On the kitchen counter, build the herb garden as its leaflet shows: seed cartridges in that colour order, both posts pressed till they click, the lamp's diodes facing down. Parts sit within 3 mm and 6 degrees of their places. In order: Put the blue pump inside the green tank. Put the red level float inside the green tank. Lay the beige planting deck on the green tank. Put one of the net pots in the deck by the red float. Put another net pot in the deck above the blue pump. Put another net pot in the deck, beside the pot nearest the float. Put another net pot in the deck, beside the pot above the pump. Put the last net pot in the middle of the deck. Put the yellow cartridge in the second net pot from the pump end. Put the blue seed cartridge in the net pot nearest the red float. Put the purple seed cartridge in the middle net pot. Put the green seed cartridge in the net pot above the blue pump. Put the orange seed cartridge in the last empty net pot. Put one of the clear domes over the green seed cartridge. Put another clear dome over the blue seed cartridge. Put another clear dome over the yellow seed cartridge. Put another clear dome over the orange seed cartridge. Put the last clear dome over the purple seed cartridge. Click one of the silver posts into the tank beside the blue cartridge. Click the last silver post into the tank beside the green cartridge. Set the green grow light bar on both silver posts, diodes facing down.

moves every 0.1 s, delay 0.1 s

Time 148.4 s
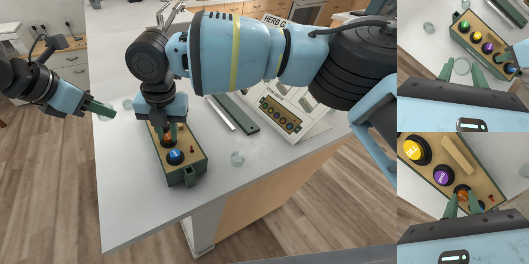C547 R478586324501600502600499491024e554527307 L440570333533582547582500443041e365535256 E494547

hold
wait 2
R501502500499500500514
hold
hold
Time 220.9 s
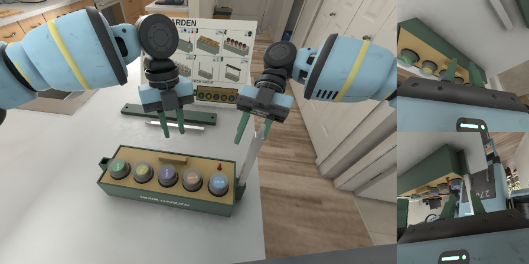C547 R524574307461551423589497454034e603538297 L482581324509597477593500537028e414533293 E494547

L504506516494483497500
L505505516494482497500
L505506516495482496500
L504505516496483496500
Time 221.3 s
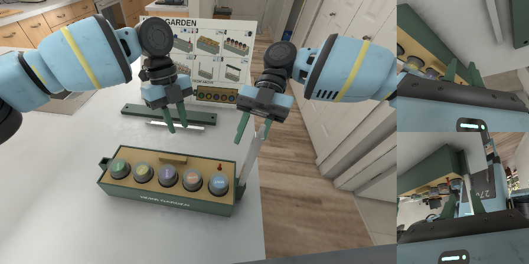C547 R524574307461551423589497454034e603538297 L484584331520594472580501560028e417536294 E494547

L504505516496483495500
L505505517496482495500
L505506517496482495500e501505501
L505506517496482495500
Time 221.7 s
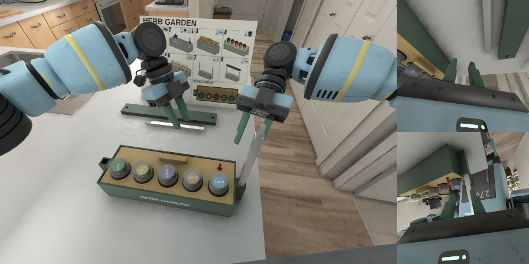C547 R524574307461551423589497454034e603538297 L486586338534590474561500579028e418540294 E494547

L504505518497482494500
L504505518498482494500
L504506518498483494500
L505507518498483494500
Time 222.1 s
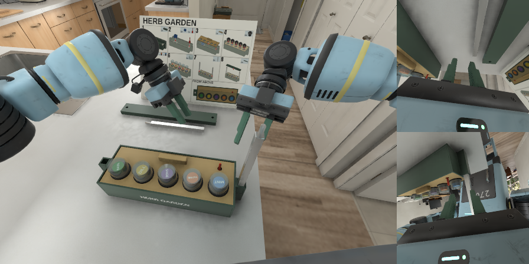C547 R524573307461551423589497454034e603538297 L488589346547586481537500593028e417543294 E494547

L504510516498485495500
L502513511499489496500
L501512507500493497500
hold
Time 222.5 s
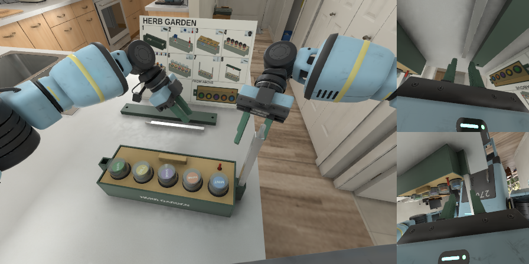C547 R524574307461551423589497454034e603538297 L489594352556582489518501598028e416548294 E494547

hold
hold
hold
hold
L499506500500499500500
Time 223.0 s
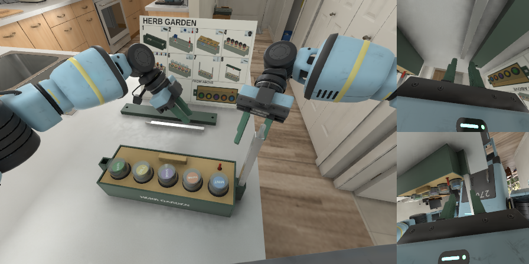C547 R524573307461551423589497454034e603538297 L489594352557582490517500599028e416549294 E494547

L498513501
L498518501
L500520500e500506499
L500519500e501506499
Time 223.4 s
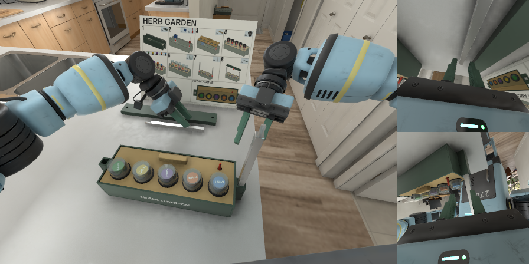C547 R524574307461551423589497454034e603538297 L489600352557582490516500599028e416551293 E494547

L500515500
L500509500
hold
hold
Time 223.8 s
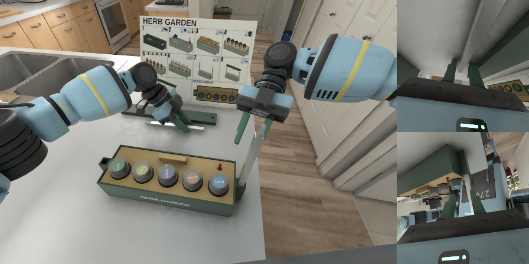C547 R524574307461551423589497454034e603538297 L489606352557582490516500599028e416554293 E494547

hold
hold
L500500500500500500472
hold
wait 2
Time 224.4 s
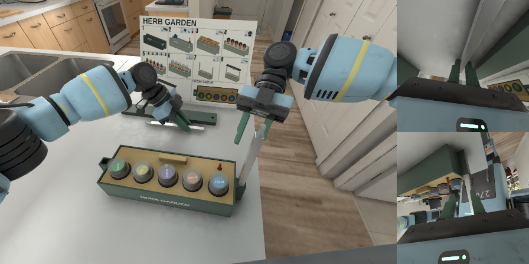C547 R524574307461551423589497454034e603538297 L489606352557582490516500599013e416554293 E494547

L500498500
L500489500
L500477500
L500462499500500501500
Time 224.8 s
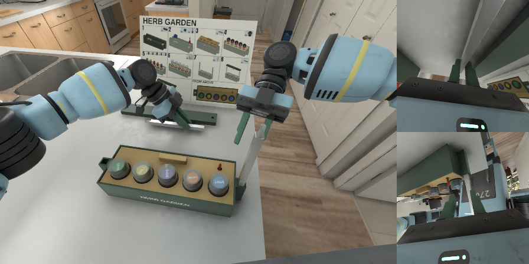C547 R524574307461551423589497454034e603538297 L489602352557582491516500599013e416553293 E494547

L499452498500501501500
L497449496501505503500e501469501
L494454494501509505500e506469501
L491469492501513506500
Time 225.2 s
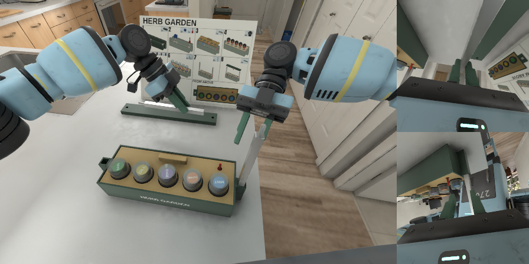C547 R524573307461551423589497454034e603538297 L488582351554584489521500598013e415543294 E494547

L489485491502515507500
L489496491503516508500
L488499491504517508500
L488500491504517508500
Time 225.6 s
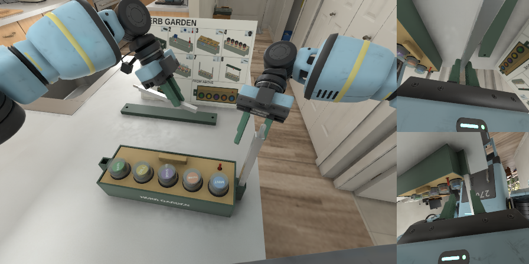C547 R524573307461551423589497454034e603538297 L483576347541589481543499590013e418536294 E494547

L488500492504516507500
L488501492504516507500
L488501492505516507500
L489500492506516506500e495491498
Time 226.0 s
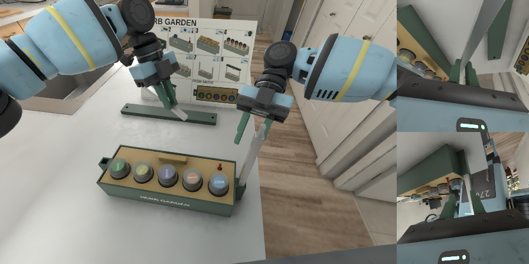C547 R524573307461551423589497454034e603538297 L478576344526594478564500577013e419533294 E494547

L489499493506516506500
L488499493506517506500
L489500493506517505500
L489500493507516505500
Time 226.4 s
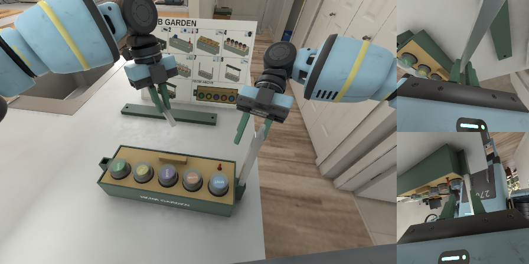C547 R524574307461551423589497454034e603538297 L473576341513598482581500558013e416530293 E494547

L489500493507516504500
L489499494507516504500
L490499494508516503500
L490499494508516503500e484494493
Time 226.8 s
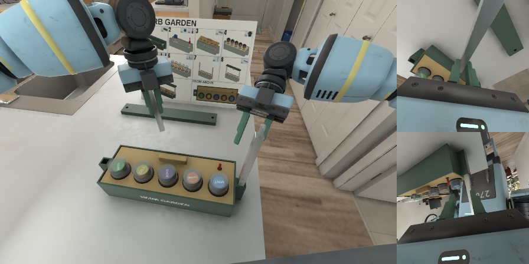C547 R524574307461551423589497454034e603538297 L468576338503600491593500536013e411529291 E494547

L490499494508516502500e484494493
L490499494508516502500e484497493
L490499494508516501500e483497492
L491499494508516500500
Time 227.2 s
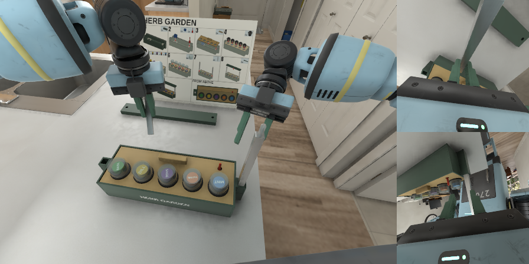C547 R524573307461551423589498454034e603538297 L464575335500600504599500512013e404527288 E494547

L491500494508516500500
L492499494508516500500
L492499494508517499500
L492499494508517499500
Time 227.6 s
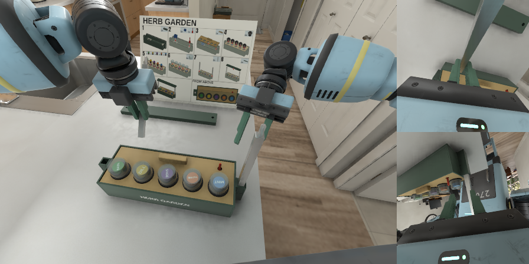C547 R524574307461551423589497454034e603538297 L460575332502599516599500487013e395527284 E494547

L492499494508516498500
L492498494508516498500
L492498493508516497500
L493499493507516496500
